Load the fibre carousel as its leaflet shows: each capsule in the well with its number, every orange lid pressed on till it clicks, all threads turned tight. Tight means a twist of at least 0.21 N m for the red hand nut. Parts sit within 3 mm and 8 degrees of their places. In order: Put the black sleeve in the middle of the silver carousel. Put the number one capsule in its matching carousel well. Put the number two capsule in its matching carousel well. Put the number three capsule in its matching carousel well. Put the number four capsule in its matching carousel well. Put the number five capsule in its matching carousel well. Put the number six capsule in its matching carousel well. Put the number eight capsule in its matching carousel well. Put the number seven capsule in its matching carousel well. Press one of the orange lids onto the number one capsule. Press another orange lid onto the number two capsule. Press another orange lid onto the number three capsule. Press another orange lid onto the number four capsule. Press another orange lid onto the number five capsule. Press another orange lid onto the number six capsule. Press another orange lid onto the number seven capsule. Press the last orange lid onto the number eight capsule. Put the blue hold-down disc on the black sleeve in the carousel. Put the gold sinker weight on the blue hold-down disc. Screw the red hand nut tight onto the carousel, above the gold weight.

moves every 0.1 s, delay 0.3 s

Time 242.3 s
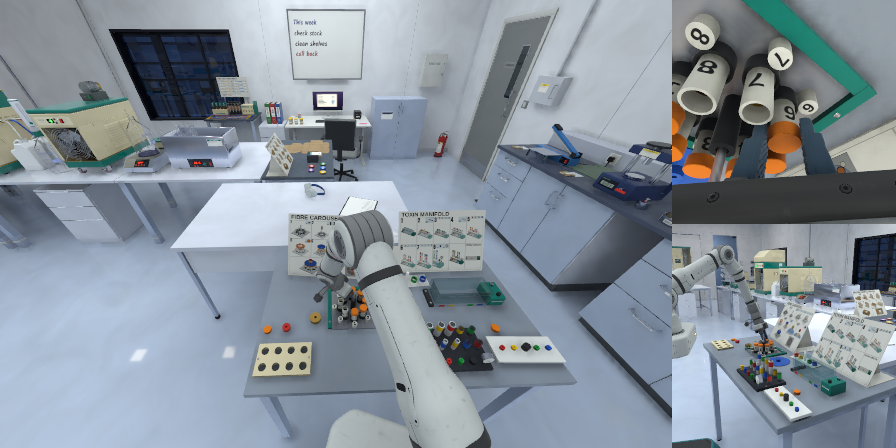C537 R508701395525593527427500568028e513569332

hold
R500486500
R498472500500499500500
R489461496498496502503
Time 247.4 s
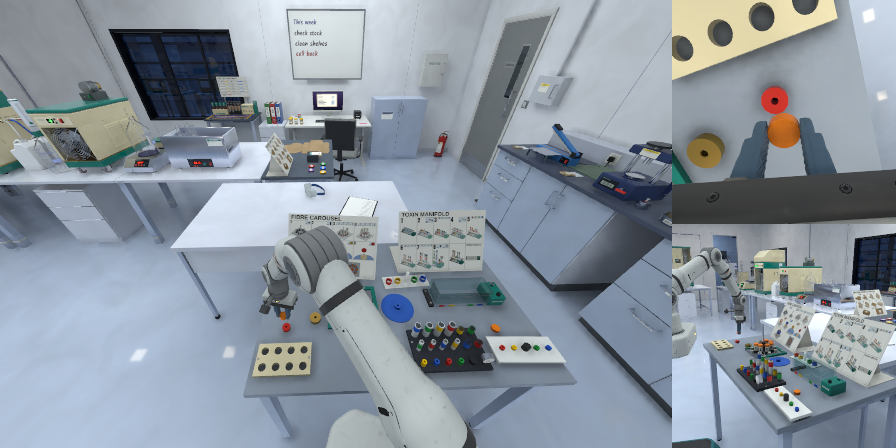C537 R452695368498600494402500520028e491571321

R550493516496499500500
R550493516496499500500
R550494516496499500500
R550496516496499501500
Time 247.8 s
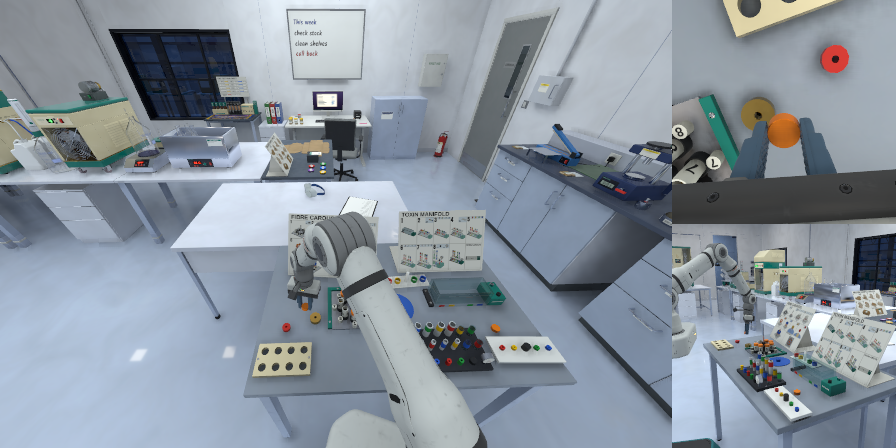C537 R473692375497599488402499519028e504567326

R546499516497500500500
R541502513497500500500
R530505510498499500500
R520507506498499500500
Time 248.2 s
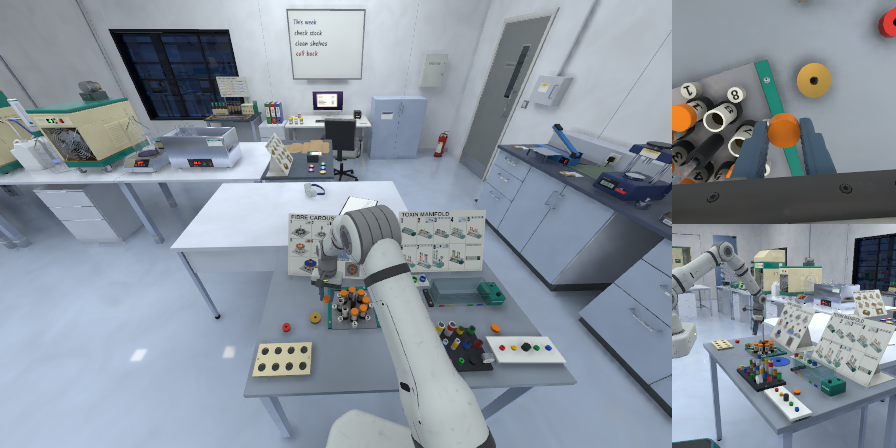C537 R493690382496598483402499518028e516566331

R510505503
hold
R500500500
hold
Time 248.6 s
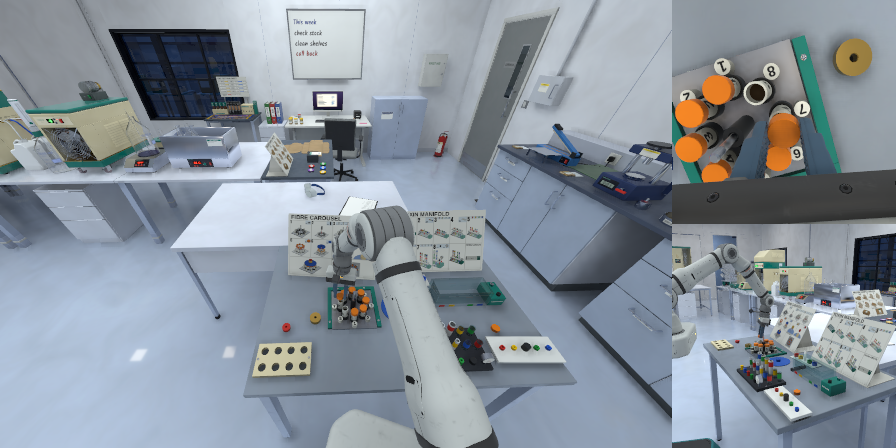C537 R504692386496598479401500517028e523568335

hold
hold
R500505499
R500509499
R500510499
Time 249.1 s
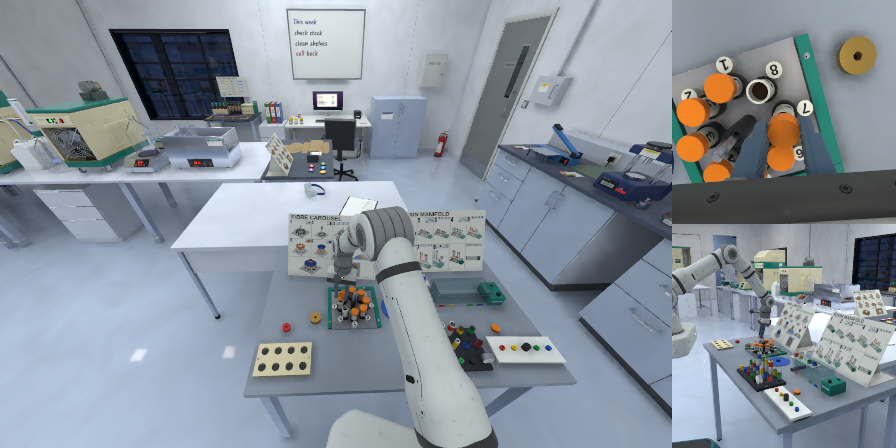C537 R505692386497598479401500517028e524569335

R500506500
R500504498
R500503498502500500500
R500504498508500499500
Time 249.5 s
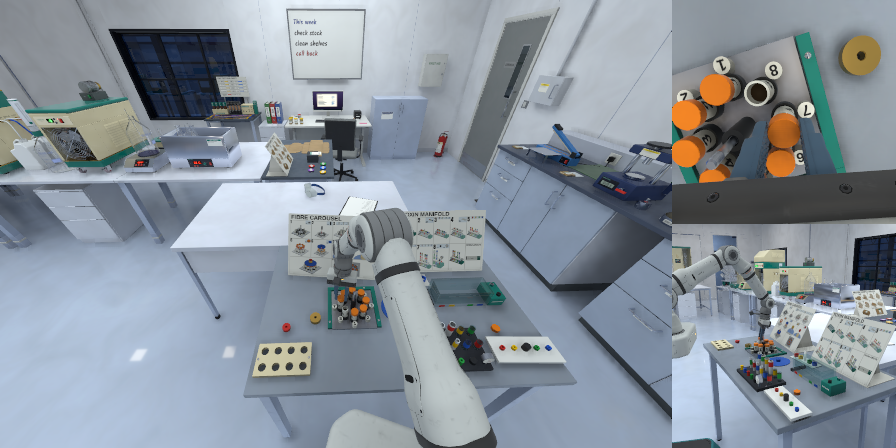C537 R505695385497598479401500517028e523571336

R500505499514500498500
R500506500515500497500
R500507501512500498500
R500509501
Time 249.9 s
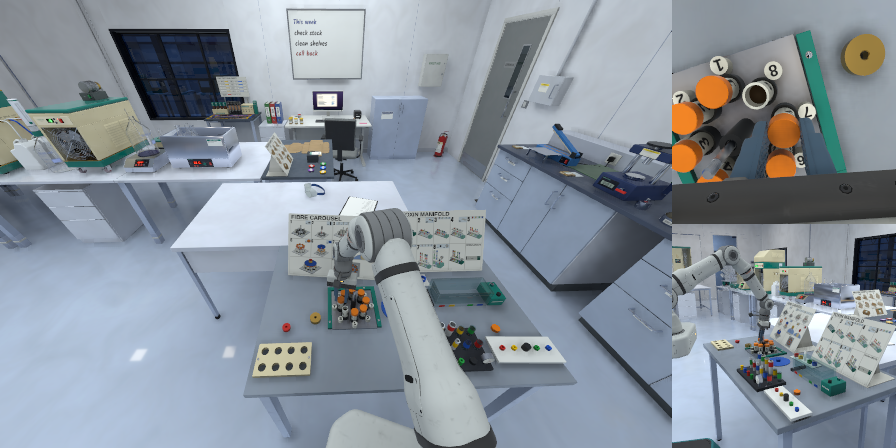C537 R505697385497599483401500517028e523570335

R500511499502500499500
R500512500
hold
hold
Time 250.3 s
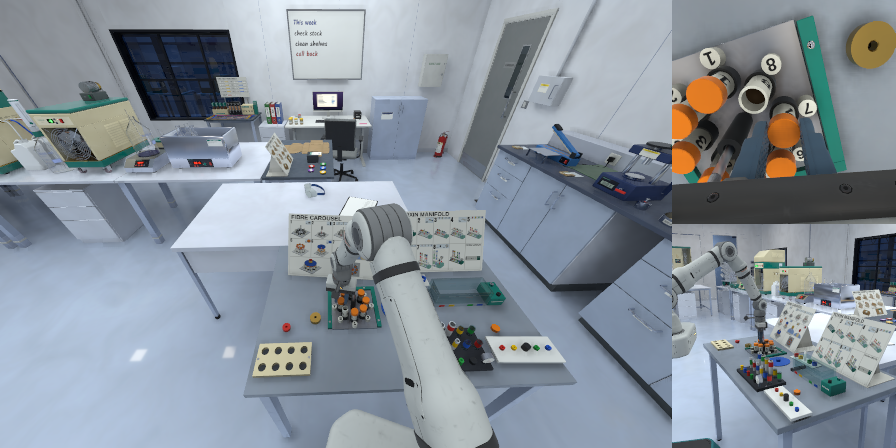C537 R505699386499600500401499517028e521566333

hold
R500504499
R500500499499500500510
R500499499499500500509
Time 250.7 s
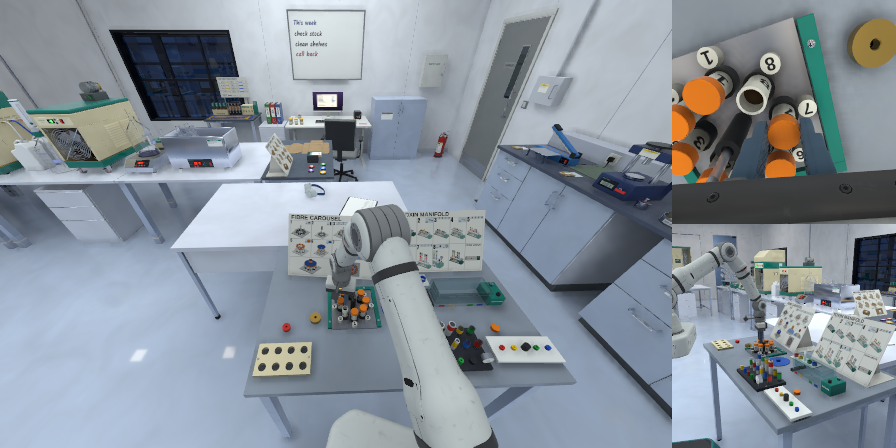C537 R505699386500600501402500517028e521566334

hold
hold
hold
hold
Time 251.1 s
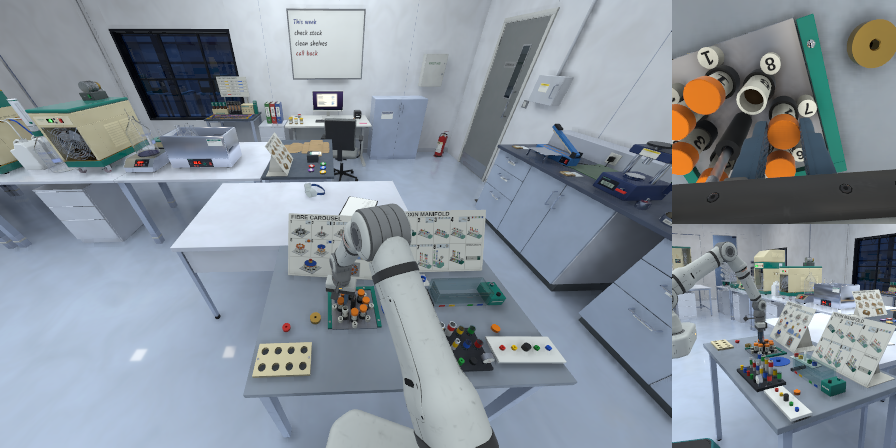C537 R505699385500600500401500517030e521566333

R500486498500502501500
R500471496500504500500
R503457491500510500503
R508452485500516500500
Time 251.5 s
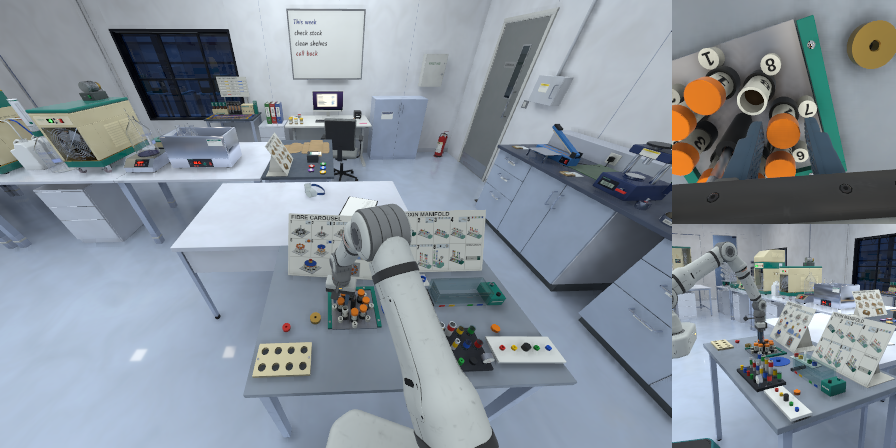C537 R505699385500600500402500517037e521566333

R520454484500519500500
R533460485500520500500
R544471487499520500500
R550480489499519500500
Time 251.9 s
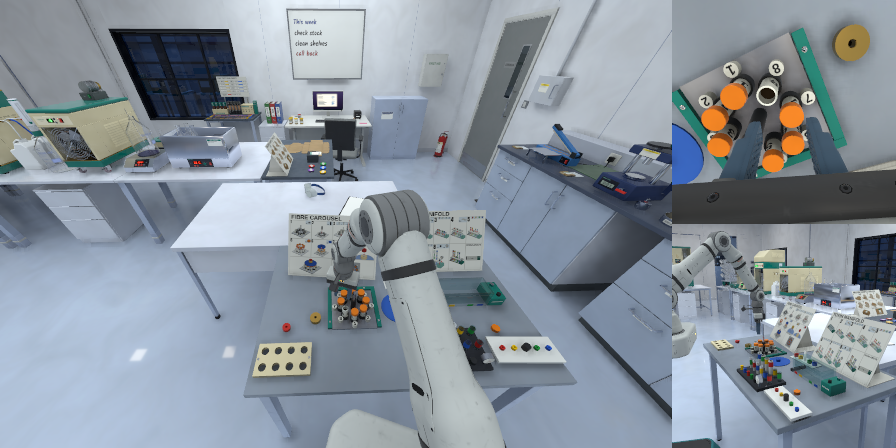C537 R507682381500600501406500533040e524554325

R554489491499519500500
R555494494500519499500
R556499496500520499500
R556502496500520499500
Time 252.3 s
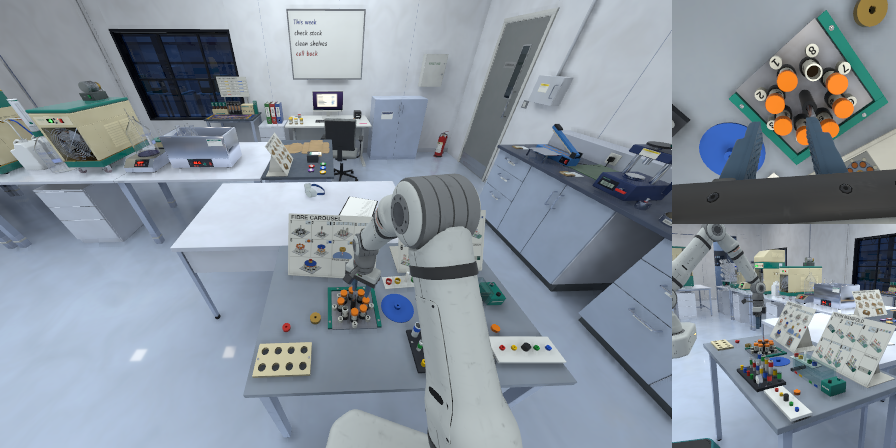C537 R525671376499600500418499558040e534543316

R556504497500519500500
R556506497500519500500
R556508497499519499500
R556508498499520499500
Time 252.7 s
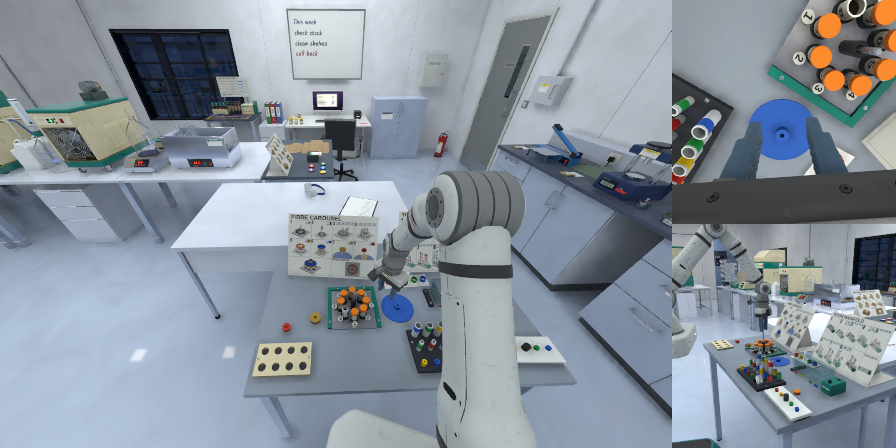C537 R548670374500600500438500578040e546541315

R556508498500519499500
R556508498500519500500
R555508498500519500500
R555509498500520499500
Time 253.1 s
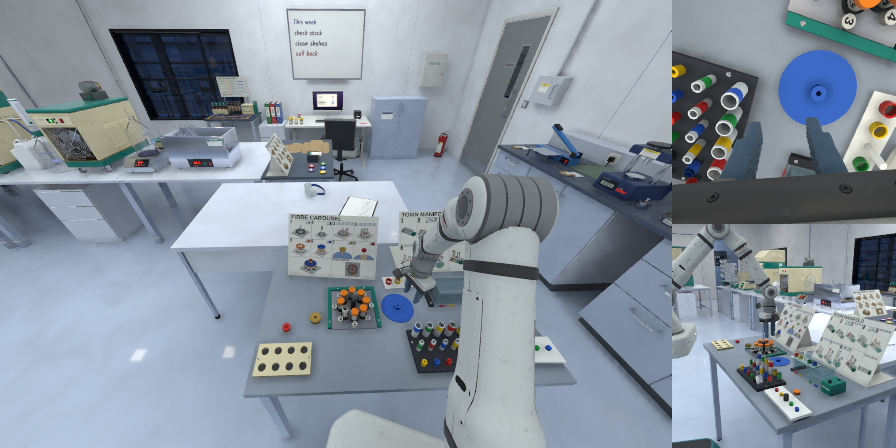C537 R571673373500600500462500592040e558543316

R555510497500520499500
R555510497500519499500
R555512497500519499500
R555513496500519499500
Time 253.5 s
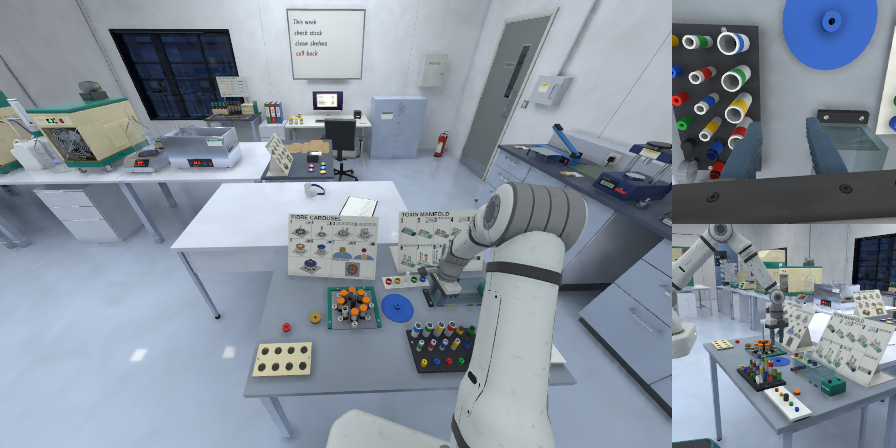C537 R591676372499600500485500599040e571547317

R554516495500520500500
R553517495500520500500
R552520494500520499500
R551522493500519499500
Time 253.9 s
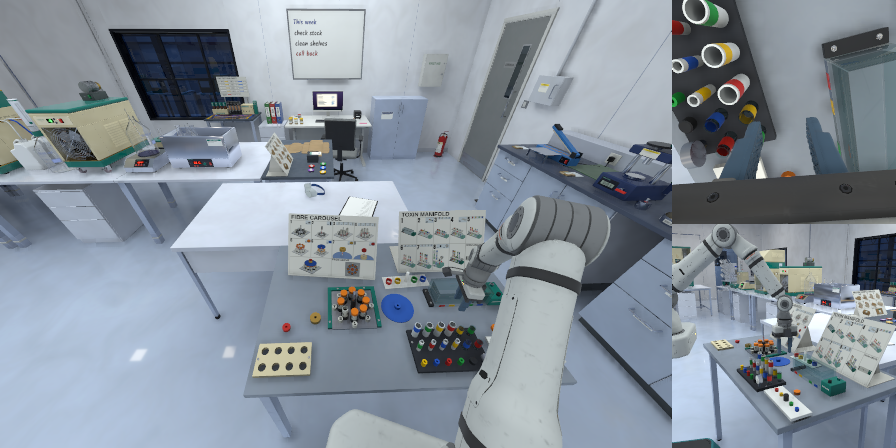C537 R613681371500600500512500599040e584554318

R548526491500519499500
R546529490500519499500
R539531490500518499500
R533530490500516500500
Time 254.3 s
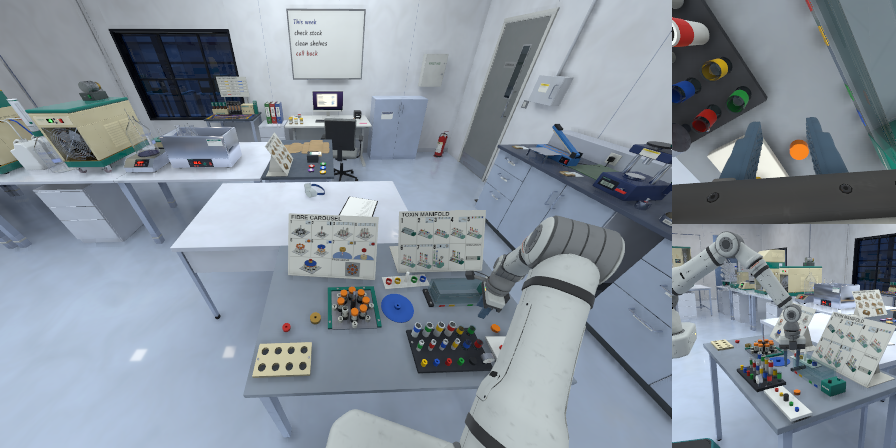C537 R637690369499600500542501591040e597564318

R523525491501512500500
R515519493501509499500
R507510497500505499500
R502504499
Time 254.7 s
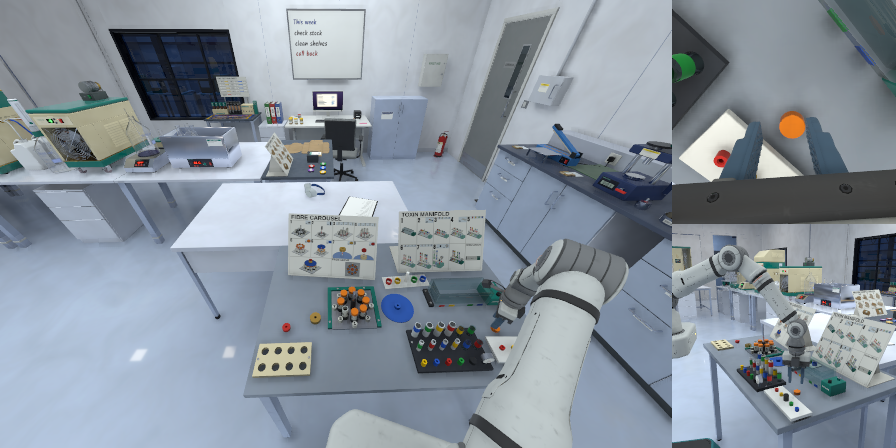C537 R653703364499600499563501578040e608577318

hold
hold
hold
hold
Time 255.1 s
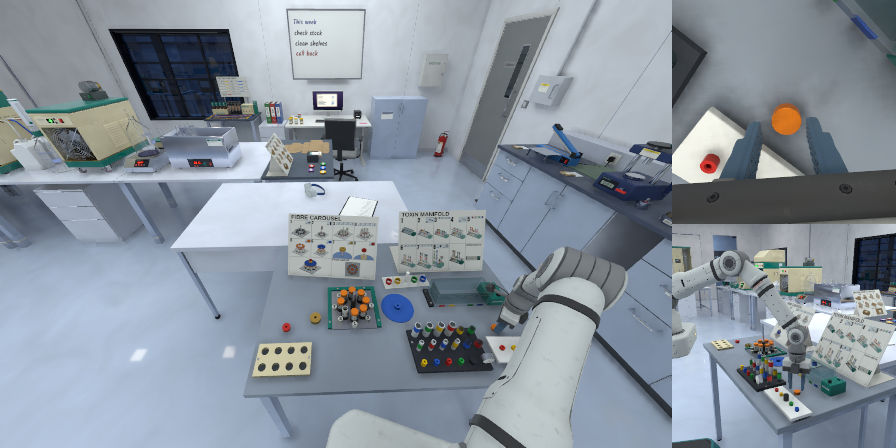C537 R656707363500600500568500573040e611581317

R500502501
R501505503
R501508503
R500508501
R500508500
R500508500
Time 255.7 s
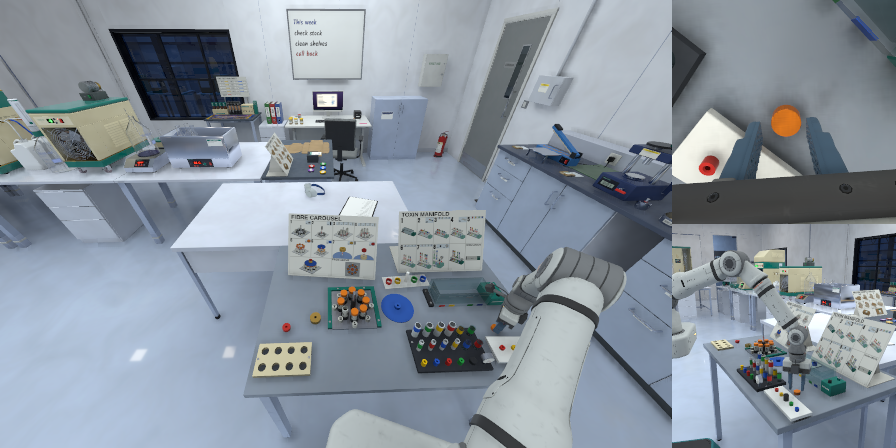C537 R656707364500600500568500574040e611582318

hold
hold
hold
R500500499500500500476
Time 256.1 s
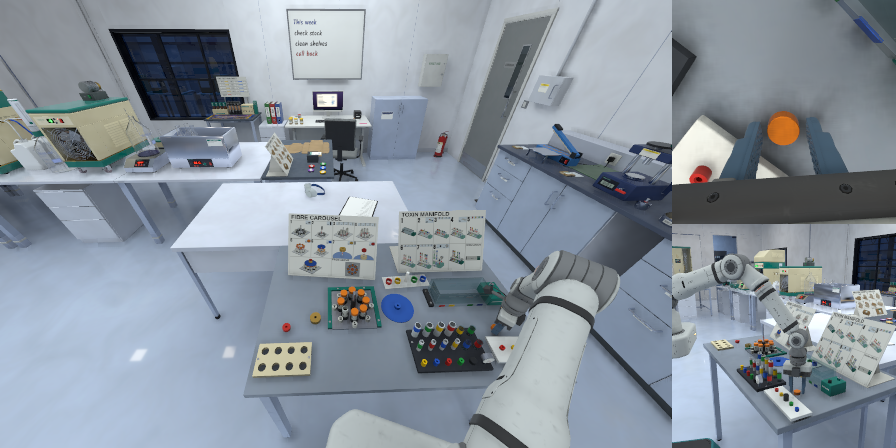C537 R656711364500600500568500574040e612585319

hold
hold
hold
hold
